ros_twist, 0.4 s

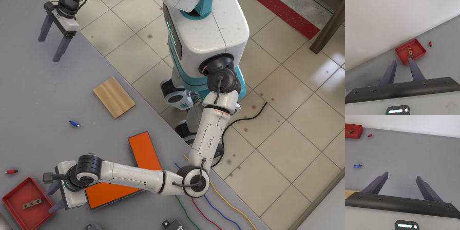R 583 -165 133, 63 23 -74, 34 -94 0, 102. L 661 405 154, 64 5 -76, 7 -100 0, 44. Base. Camera 342 634 1222, -11 -35 -93, -96 29 0

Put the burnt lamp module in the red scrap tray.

finished: true
